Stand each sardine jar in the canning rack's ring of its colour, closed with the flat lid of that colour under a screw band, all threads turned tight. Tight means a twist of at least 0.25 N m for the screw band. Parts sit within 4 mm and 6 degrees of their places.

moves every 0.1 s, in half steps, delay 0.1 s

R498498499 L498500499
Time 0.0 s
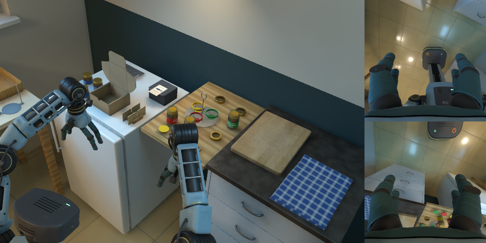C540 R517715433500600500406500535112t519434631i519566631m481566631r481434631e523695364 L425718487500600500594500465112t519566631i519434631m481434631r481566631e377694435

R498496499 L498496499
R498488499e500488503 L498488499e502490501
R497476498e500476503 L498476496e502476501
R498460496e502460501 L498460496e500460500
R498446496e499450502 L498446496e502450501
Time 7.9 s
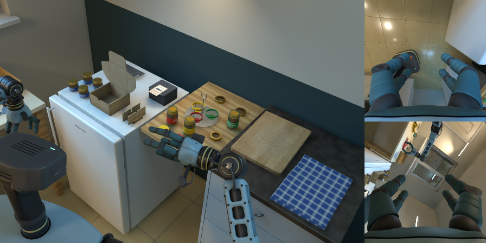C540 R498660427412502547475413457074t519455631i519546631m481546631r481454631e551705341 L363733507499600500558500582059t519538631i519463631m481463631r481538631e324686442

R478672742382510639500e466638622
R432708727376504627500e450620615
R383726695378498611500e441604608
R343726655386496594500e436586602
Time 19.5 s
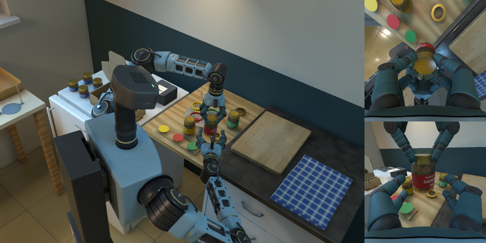C540 R551745527509500600600500491074t519455631i519546631m481546631r481454631e559745397 L551730537499600500600501499029t519522629i519477630m481478630r481522630e478676558

L496498462
L497498478500506500500
hold
hold
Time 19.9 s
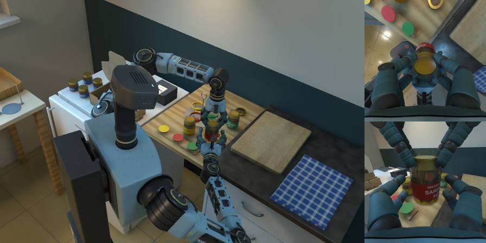C540 R551745527509500600600500491074t519455631i519546631m481546631r481454631e559745397 L551730529500600500600500492029t519522629i519477630m481478630r481522630e480676556

hold
hold
hold
hold
L497498500
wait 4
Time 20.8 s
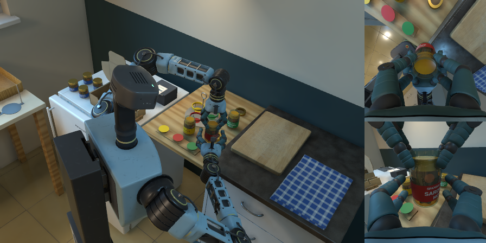C540 R551745527509500600600500491074t519455631i519546631m481546631r481454631e559745397 L551730529500600500600500492029t519522629i519477630m481478630r481522630e480676556

Rt500511500i500489500m500489500r500511500 Li501538480m501536481r501464480
hold
Rt500511500i500489500m500489500r500511500
Rt500512500i500488500m500488500r500512500 L497498498
Rt500507499i500489499m500489499r500510499
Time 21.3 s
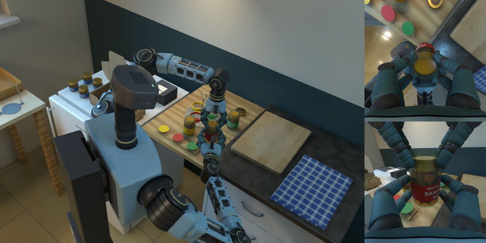C540 R551745527509500600600500491054t519466632i519536632m481536632r481465631e559745397 L551730529500600500600500492029t519522629i519477630m481478630r481522630e480676556

Rt500523493i500465489m500465489r500534489
Rt500538484i500446471m500446471r500552472 Lt499477491i501538480m501536481r501464480
Rt500542480i500442463m500442463r500557464 Li501538480m501536481r501464480
Li501538480m501536481r501464480
Rt500540481 Li501538480m501536481r501464480
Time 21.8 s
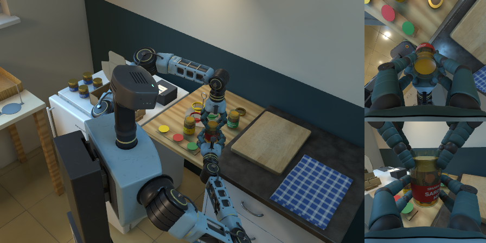C540 R551745528509500600600500491050t519468631i519534631m481534631r481468631e559745397 L551731529500600500600500492029t519522630i519477630m481478630r481522630e480676556

Rm500442463r500555465 Li501538480m501535481r501464480
Li501537480m501535481r501464480
Li501537480m501535481r501464480
Li501537480m501535481r501464480
Li501538480m501535481r501464480
L498500499t499484494i501532487m501530487r501469487
Lt499494501i501517497m501516497r501483497
Lt499515505i501488505m501487505r501512505
Lt499535503i500466503m500465503r500531503
Lt500536501i500460500m500460500r500538500
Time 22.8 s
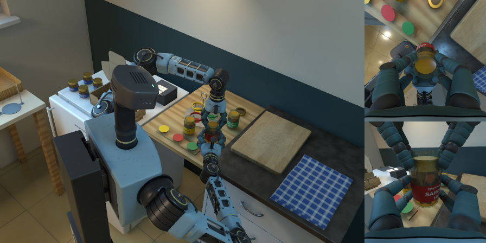C540 R551745528509500600600500491050t519468630i519534631m481534631r481468631e559745397 L551730529500600500600500492040t519530633i519473633m481474633r481527633e480676556

Lt500529497i500468497m500467497
Li500482496m500481496r500520496
hold
Lt500502499
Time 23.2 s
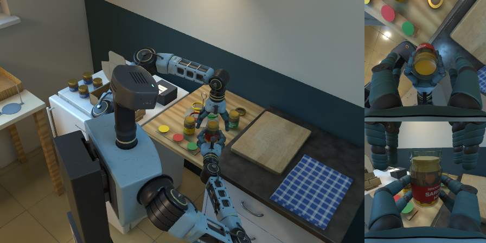C540 R551745527509500600600500491050t519468630i519534631m481534631r481468631e559745397 L551731529500600500600500492112t519565632i519437632m481437632r481563632e480676556

L497488498t500489499i500510499m500510499r500490499
L497472498501496498500
L494456501501480498500t500490499i500510499m500511499r500489499
L487444508501454498500t500489499i500510499m500511499r500489499
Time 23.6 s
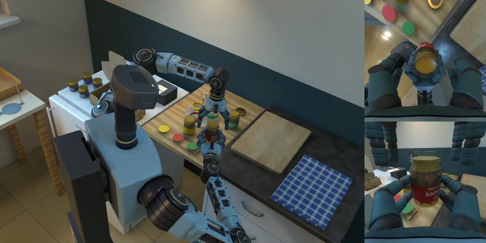C540 R551745528509500600600500491050t519468630i519534631m481534631r481468631e559745397 L551729529500600500600500493095t519555631i519444632m481444631r481556631e480676556

L474450518500430500500t500488497i500511500m500512499r500488499
L459472531500414500500t500487492i500512495m500512493r500487493e456480512
L445502546500400500500t500490490i500512488m500514487r500487487
L436530555500388500500t500494491i500507491m500506491r500494491
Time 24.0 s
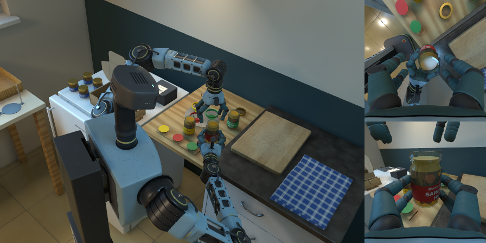C540 R551745527509500600600500491050t519468630i519534631m481534631r481468631e559745397 L547722532500600501596500528068t519541626i519456629m481457628r481542628e476672557

L431550558500378500500t500496494i500505492m500505492r500495492
L431562558500372500500t500498499i500504500m500503500r500497500
L432568557500370500500t500491498i500516497m500515496r500485496e431522528
L433568555500370500500t500497499i500504499m500504499r500496499e434524525
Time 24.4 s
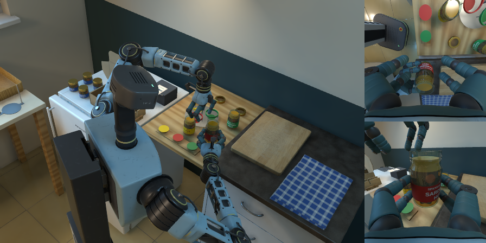C540 R551745528509500600600500491050t519468630i519534631m481534631r481468631e559745397 L537730542501600501560499580055t519535619i519464621m481465620r481535620e465674562

L435570553500374500500t500493497i500511496m500511496r500489496e436526522
L436572552500380500500t500505499i500494497m500494499r500507499
L435584553500402500500t500505500i500494498e438552523
L433602555499430502500e440566523
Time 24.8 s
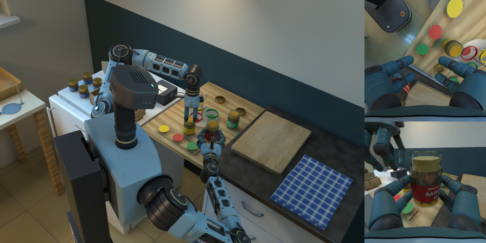C540 R551745528509500600600500491050t519468630i519534631m481534631r481468631e559745397 L528741550501600500498500600045t519532617i519470618m481471617r481529617e454678566

L437620550500458503500m500496500e446580522
L447634540502478501500
L462628527502490501500
L478610513e494550508
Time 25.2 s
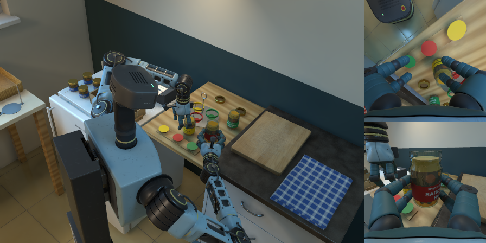C540 R551745528509500600600500491050t519468630i519534631m481534631r481468631e559745397 L519760558500600500473500596054t519535618i519465618m481466617r481535618e445689569

L489582504
L496558499
L497538498
hold
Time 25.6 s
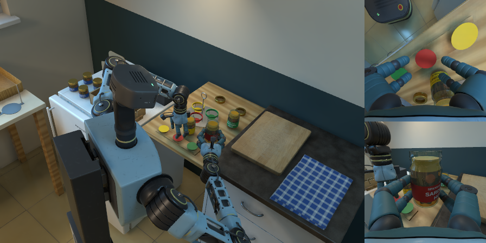C540 R551745528509500600600500491050t519468630i519534631m481534631r481468631e559745397 L517773560499600500472500596054t519535618i519465618m481465617r481535618e444695570

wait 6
L500498497
hold
hold
L500514497
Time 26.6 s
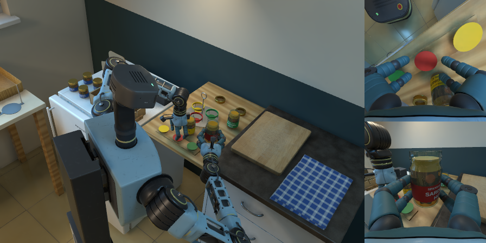C540 R551745528509500600600500491050t519468630i519534631m481534631r481468631e559745397 L517775560500600500472500596054t519535618i519465618m481465617r481535618e445696570

Rt500539483i500442462m500442462 L501530498
L500540500
L500540500
L498528499
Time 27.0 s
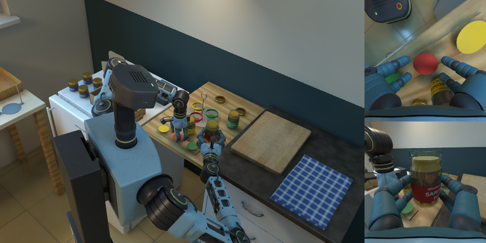C540 R551745528509500600600500491050t519468630i519534631m481534631r481468631e559745397 L517779560499600500472500596054t519535618i519465618m481465617r481535618e446697570

hold
hold
hold
hold
L498500496500500497500
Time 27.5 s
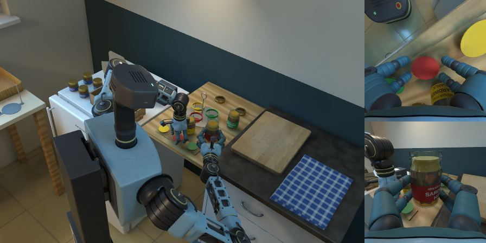C540 R551745528509500600600500491050t519468630i519534631m481534631r481468631e559745397 L517782560500600500472500596054t519535618i519465618m481465617r481535618e447698570

hold
hold
L497500498
hold
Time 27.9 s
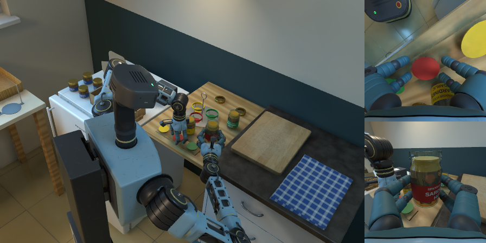C540 R551745528509500600600500491050t519468630i519534631m481534631r481468631e559745397 L517782560501600500472500596054t519535618i519465618m481465617r481535618e446698570

hold
L500498497
hold
Lt500492494i500507494m500507494r500492494
Lt500489491i500511491m500511491r500489491
Lt500490492i500510492r500489492
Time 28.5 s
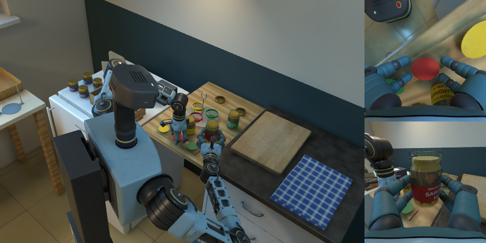C540 R551745528509500600600500491050t519468630i519534631m481534631r481468631e559745397 L517782560501600500472500596046t519531615i519468615m481469615r481531615e446698570

Lt500491497i500509496m500509496r500491496
Lt500496500i500507499m500501500r500499500
Lt500500499i500501500m500501500r500499500
Lt500496498i500505497m500506497r500494497
